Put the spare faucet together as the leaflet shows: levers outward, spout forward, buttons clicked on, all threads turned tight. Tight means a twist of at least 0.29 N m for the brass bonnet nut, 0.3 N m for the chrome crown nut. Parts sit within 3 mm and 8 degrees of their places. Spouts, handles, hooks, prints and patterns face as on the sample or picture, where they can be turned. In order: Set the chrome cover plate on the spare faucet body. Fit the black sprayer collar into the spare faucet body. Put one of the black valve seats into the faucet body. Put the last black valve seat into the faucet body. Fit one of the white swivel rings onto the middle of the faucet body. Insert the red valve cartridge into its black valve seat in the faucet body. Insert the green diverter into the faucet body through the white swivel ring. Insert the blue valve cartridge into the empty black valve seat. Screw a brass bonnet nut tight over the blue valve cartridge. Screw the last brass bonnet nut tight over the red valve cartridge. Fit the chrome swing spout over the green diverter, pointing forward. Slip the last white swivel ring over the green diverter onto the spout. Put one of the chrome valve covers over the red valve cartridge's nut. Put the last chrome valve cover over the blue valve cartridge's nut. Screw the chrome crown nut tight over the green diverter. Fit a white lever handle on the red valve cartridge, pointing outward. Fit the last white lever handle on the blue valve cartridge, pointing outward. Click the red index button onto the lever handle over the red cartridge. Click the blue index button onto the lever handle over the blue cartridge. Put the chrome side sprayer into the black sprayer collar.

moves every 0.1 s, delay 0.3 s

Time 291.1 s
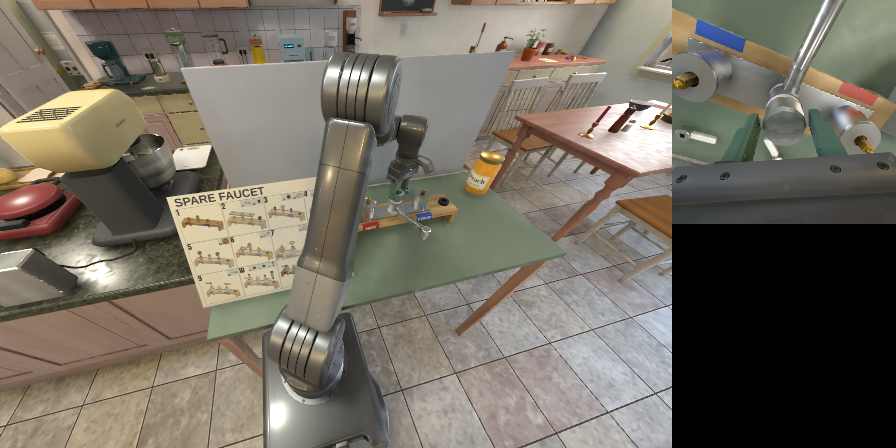C546 R557628408499600500431499428052e511527340 E486546

R500499499500449500500
R499499499500457500500
R499499499500467500500
R499499499501481500500
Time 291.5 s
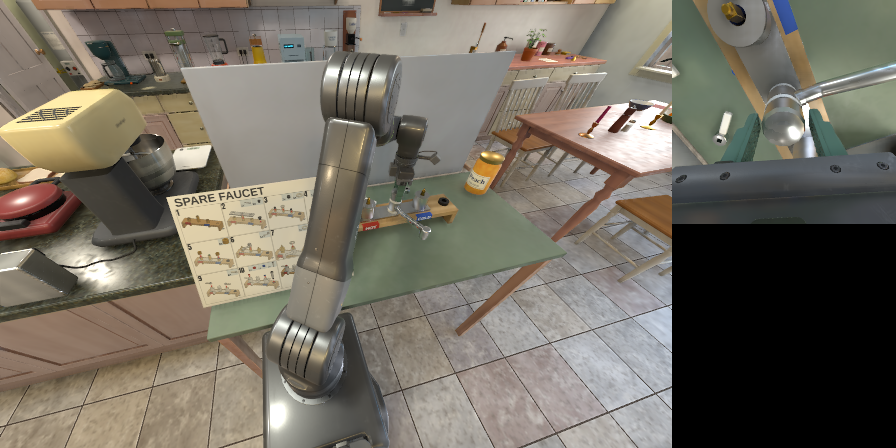C546 R556628408500600500502500400052e511527340 E486546

R499499499501493500500
hold
hold
R500499498500500500460
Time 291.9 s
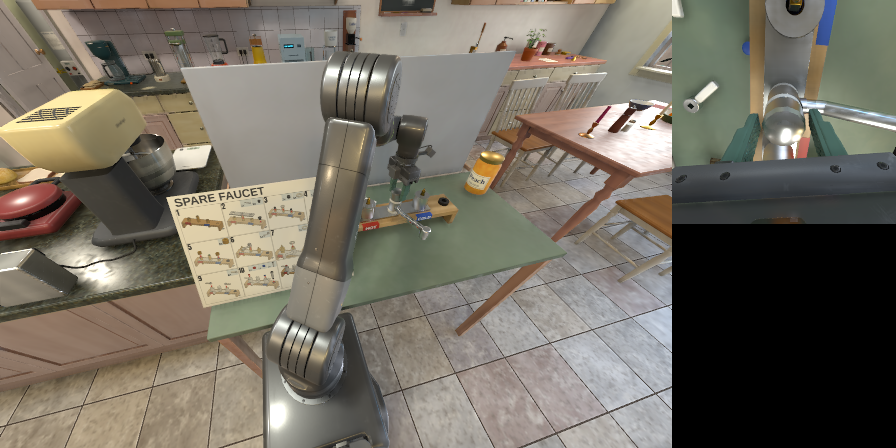C546 R556628408500600500541500409052e511527340 E486546

R500499498500500500460
R499499499500500500460
R499499498500500500490
R499499498500508500490
R499499498500528500490
